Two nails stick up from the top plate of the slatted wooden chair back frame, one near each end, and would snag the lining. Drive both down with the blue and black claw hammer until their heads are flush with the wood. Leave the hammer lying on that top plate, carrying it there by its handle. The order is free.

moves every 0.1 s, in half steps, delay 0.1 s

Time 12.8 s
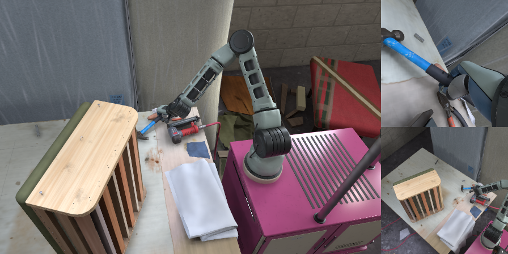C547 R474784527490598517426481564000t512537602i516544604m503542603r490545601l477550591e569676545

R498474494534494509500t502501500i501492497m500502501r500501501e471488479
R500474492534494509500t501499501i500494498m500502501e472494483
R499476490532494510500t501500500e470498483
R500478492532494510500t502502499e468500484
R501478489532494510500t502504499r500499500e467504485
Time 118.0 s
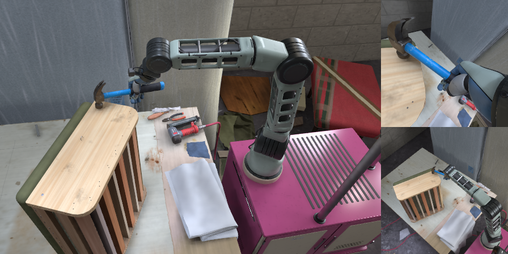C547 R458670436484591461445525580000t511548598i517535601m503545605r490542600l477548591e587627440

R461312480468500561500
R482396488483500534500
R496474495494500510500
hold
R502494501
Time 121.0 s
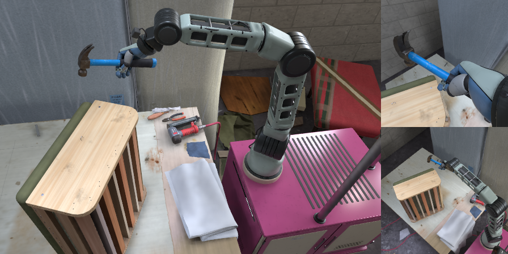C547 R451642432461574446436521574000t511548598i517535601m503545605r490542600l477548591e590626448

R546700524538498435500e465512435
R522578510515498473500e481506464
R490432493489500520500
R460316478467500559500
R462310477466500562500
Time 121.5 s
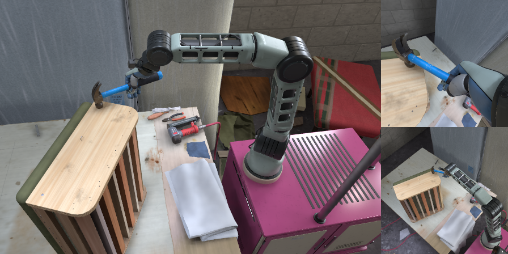C547 R455661435477586454440524576000t511548598i517535601m503545605r490542600l477548591e587627442

R485400490482500532500t498514491
R496472495
hold
hold
R530628517524500460500
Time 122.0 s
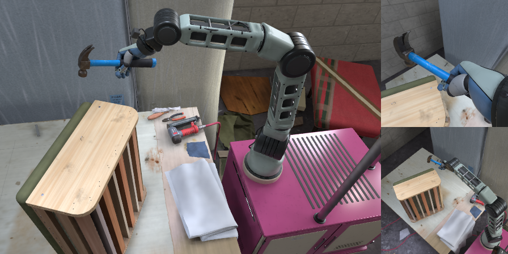C547 R450641432460573445435520573000t511548598i517535601m503545605r490542600l477548591e590626448

R554736528543500425500e462512434
R538656518528500451500e470510446
R508506500503500495500e496502493
R475368486478500540500
R456296475464500564500i499489493
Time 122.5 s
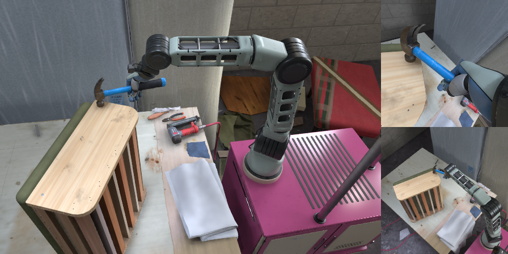C547 R456667435482589457441525577000t511548598i517534601m503545605r490542600l477548591e586627440

R471348485472502547500
R492444494489500520500
hold
R502496499
R506516500505502495500
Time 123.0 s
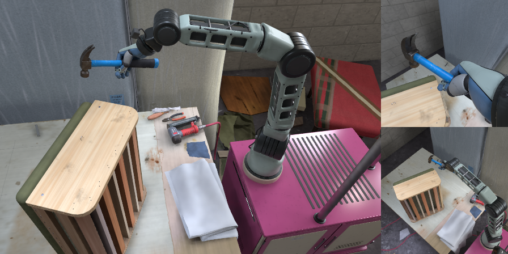C547 R450641432460573444435520573000t511548598i517534601m503545605r490542600l477548591e590626448

R526624509526502459500
R544716515542500430500
R532646510528498451500e464512440
R505504503503496495500
R474366491476490540500
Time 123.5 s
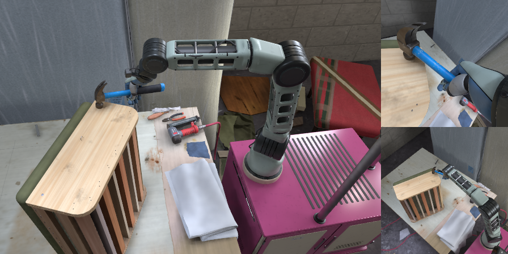C547 R456672435488591461443526578000t511549598i517534600m503545605r490542600l477548591e584628438

R456296483462488565500
R471346492472492547500
R491442496489496520500
hold
Rt497513491
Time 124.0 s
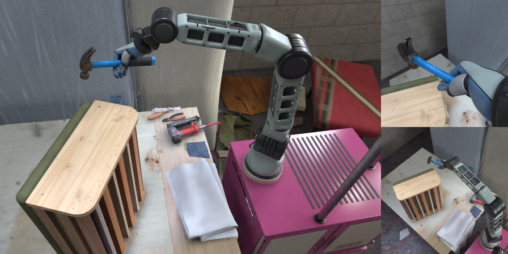C547 R449641431464573443430519569000t511549598i517534601m503545605r490542600l477548591e588626446

R503498495500500500500
R504504462510494499500
R502514427523488500500
R500518411529484498500t497513492
R497514418529484500500
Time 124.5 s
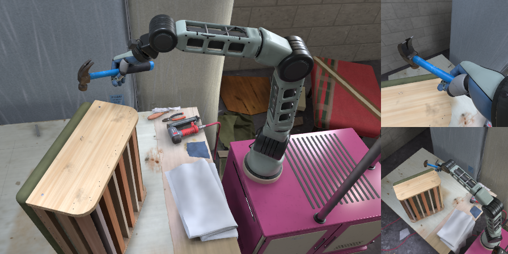C547 R449644419469582451425511565000t511549598i517534601m503545605r490542600l477548591e586627440

R497514424530484502500
R496514428530484502500e485512448
R494512435528484503500
R495510439526482503500t497513491
R492510444524480506500
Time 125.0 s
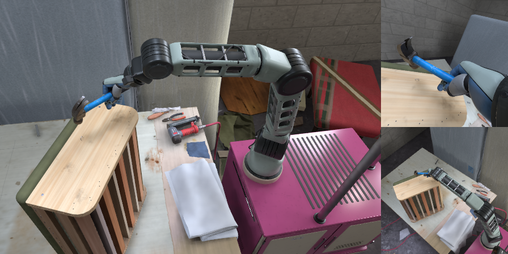C547 R447649402474591469416495555000t511548598i517534601m503545605r490542600l477548591e583630429

R492512448525480507500
R491510453525482507500
R489508455525482507500
R487506462523480508500
R487508468523478508500
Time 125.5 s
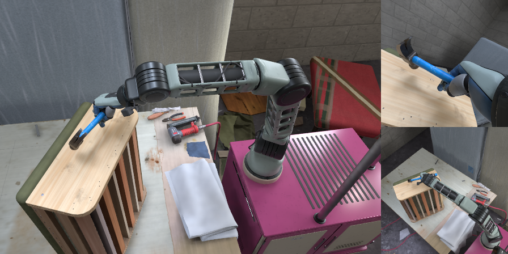C547 R443654388473596489408477532000t511548598i517534600m503545605r490542600l477548591e579633419

R487506470522478510500
R487506475520480511500
R485512477515478515500
R485518483509476518500
R485518490505474519500
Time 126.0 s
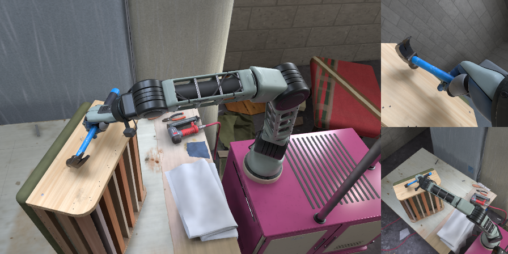C547 R438658381462593499408463507000t511548598i517534600m503545605r490542600l477548591e579634417

R482516495504476520500
R489506499501486512500
R500500500501494502500t498510494i499492495m501492496
R508500500499502490500t499504498i500497499m500497499
R514504498501506481500t500499500i500501500m500501500r500501500l500501500
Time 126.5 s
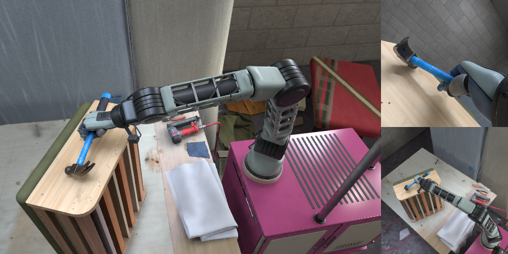C547 R435661380456590497410456495000t511548598i517533600m502544605r490542600l477548591e578633419

R517506495502508479500t500498500i500502500m500502500r500503500l500502500
R515506496502508477500t500497500i500502499m500504499r500504500l500504500
R515506496502508477500t500497501i500502500m500503500r500502500l500502500
R513506496502506479500t500495501i500504500m500504500r500503500l500503500
R510502497500504485500t500483505i501511504m500506501r500506502l500504501
